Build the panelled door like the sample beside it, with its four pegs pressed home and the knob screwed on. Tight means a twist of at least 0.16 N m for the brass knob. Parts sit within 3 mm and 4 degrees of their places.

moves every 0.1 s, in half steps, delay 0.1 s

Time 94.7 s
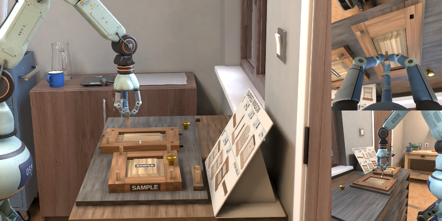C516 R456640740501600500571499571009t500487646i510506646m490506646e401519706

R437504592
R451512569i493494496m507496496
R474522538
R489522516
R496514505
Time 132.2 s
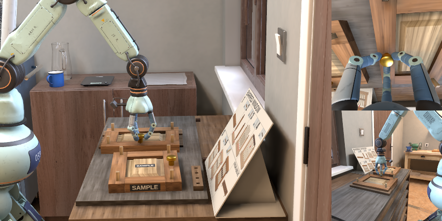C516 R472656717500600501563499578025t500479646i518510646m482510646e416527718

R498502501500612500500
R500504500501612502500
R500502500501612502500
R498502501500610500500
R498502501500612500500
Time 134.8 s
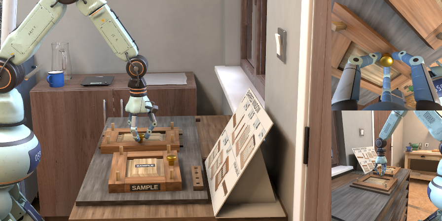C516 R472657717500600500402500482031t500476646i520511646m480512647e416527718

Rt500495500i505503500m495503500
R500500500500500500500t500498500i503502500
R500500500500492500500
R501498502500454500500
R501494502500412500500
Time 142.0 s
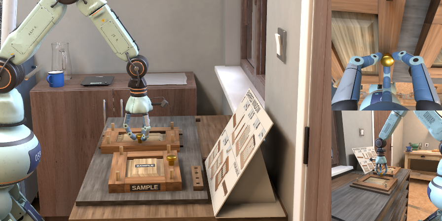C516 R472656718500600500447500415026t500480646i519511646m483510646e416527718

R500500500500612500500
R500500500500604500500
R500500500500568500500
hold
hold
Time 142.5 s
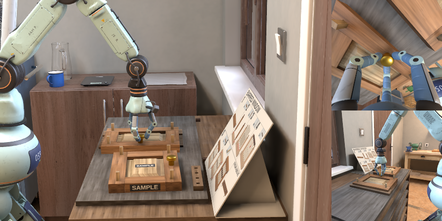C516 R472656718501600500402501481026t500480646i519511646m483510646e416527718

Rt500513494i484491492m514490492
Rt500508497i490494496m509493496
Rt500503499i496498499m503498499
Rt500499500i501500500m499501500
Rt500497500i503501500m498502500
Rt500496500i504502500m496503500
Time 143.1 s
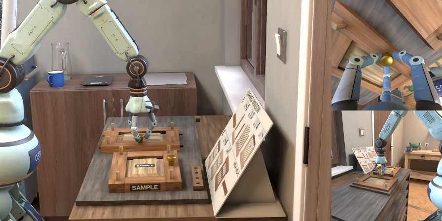C516 R472656718501600500402501481029t500478647i521511647m481511647e416527718

Rt500493500i506504500m494504500
Ri503502500m495503500
Rt500497500m497501500
R500500500500494500500
R500500500500454500500
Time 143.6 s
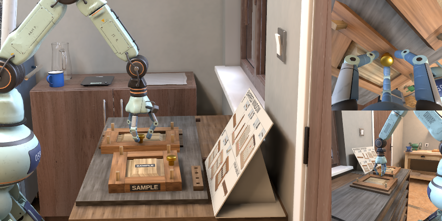C516 R472656718501600500402501481042t500471647i526514647m476515647e416527718

R500500500500412500500
R500500500500392500500
R500500500500390500500
R500500500500390500500
R500500500500390500500
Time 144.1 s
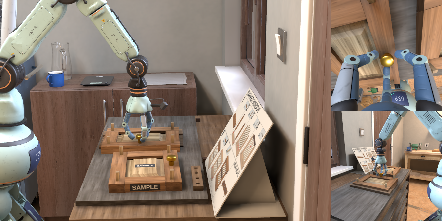C516 R472656718500600500450500413042t500471647i526514647m475514647e416527718

R500500500500386500500
R500500500500386500500
R500500500502390499500
R500500500502388499500
R500500500500388500500
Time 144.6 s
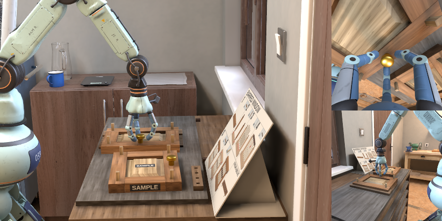C516 R472656718500600501540500409042t500471647i526514647m475514647e416527718

R500500500500388500500
R500500500500388500500
R500500500500390500500
R500500500500386500500
R500500500500388500500
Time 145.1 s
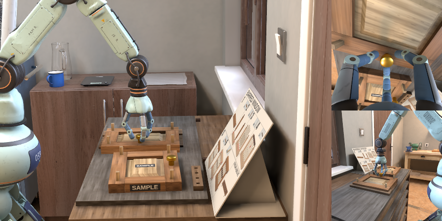C516 R472656718500600501600500500042t500471647i526514647m475514647e416527718

R500500500500390500500
R500500500500388500500
R500500500500386500500
R500500500500388500500
R500500500500386500500
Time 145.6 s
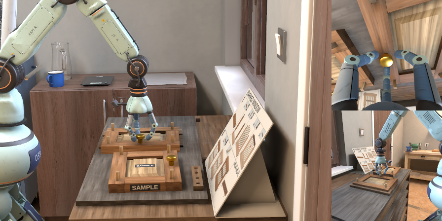C516 R472656718500600500551500586042t500471647i526514647m475514647e416527718

R500500500500390500500
R500500500502390499500
R500500500502388499500
R500500500499388498500
R500500500499386498500
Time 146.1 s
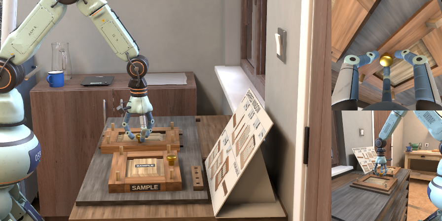C516 R472656718500600501452499588042t500471647i526514647m475514647e416527718

R500500500500388500500
R500500500500396500500
R500500500500434500500
R500500500500476500500
hold
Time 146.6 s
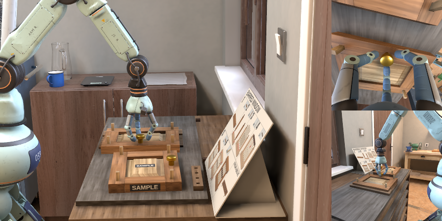C516 R472656718500600500403500525042t500471647i526514647m475514647e416527718

R500500500500500500500
Rt500506500i495498500m504497500
hold
Rt500506500i495498500m505498500
Rt500506500i495497500m505498500
Rt500506500i495497500m505498500
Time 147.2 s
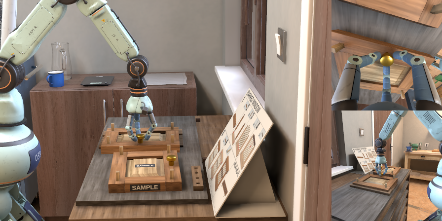C516 R472656718500600500403500525032t500477647i521512647m479512647e416527718

Rt500500499i499499500m505497500
Rt500505498i495497498m504498498
Rt500511495i488492493m510494494
Rt500514495i484491492m513492493
hold
R500500500500508500500
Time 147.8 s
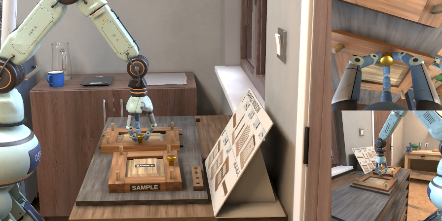C516 R472656718500600500403500525026t500479647i519511647m483510646e416527718

R498500501500546500500
R497500499500588500500
R500500500500608500500
R500500500500612500500t500513494i485490492m514492493
R500500500500612500500t500514494i483489491m515491492
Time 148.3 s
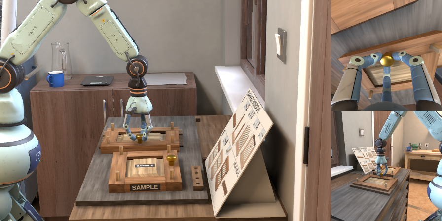C516 R472656718501600500445500584026t500479647i519511647m483510646e416527718

R500500500501612502500t500516492i481488489m517490490
R498500501501610502500t500517492i480488489m518489490
R498500501500614500500
R499500503500612500500
R499500503500612500500
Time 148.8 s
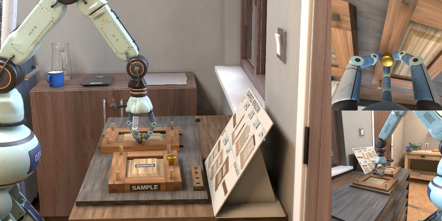C516 R472656717500600500536500593025t500480647i519511647m483510646e416527718

R499500503500612500500
R499500503500610500500
R502500503501610502500
R502500503501612502500
R502500503500612500500
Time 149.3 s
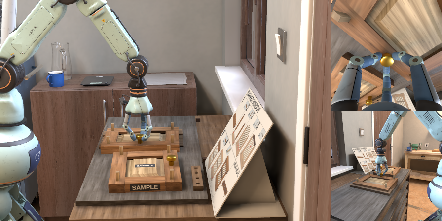C516 R472656717499600500600500506025t500479647i518511647m483510646e416527718

R502500503499612498500
R502500503499612498500
R502500503502610499500
R502500503502610499500
R504500502500612500500
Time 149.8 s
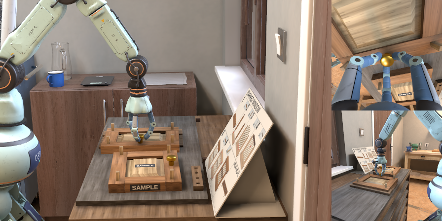C516 R471657717500600501556500417025t500480647i518511647m483510646e416527718

R504500502500614500500
R501500502500612500500
R501500502500612500500
R501500502500610500500
R503500501500610500500
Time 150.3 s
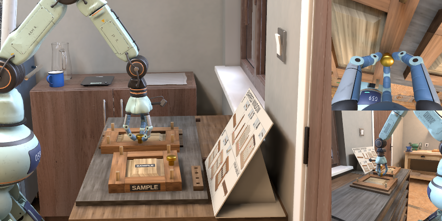C516 R472657718500600501465501406025t500480647i519511647m483510646e416527718

R503500501500612500500
R500500500500614500500
R500500500500604500500
R500500500500566500500
R500500500498526501500
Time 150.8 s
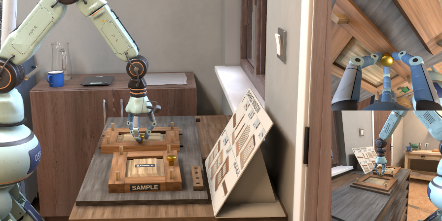C516 R472657718501600501402501478025t500480647i519511647m483510646e416527718

Rt500514494i484488492m515491492
Rt500512495i487490493m513493493
Rt500509496i490492495m510494495
Rt500503499i496497499m503498499
Rt500499500i500501500m499500500
Rt500497500i502502500m497501500
Rt500496500i504502500m496502500
Rt500492499i506503499m493504499
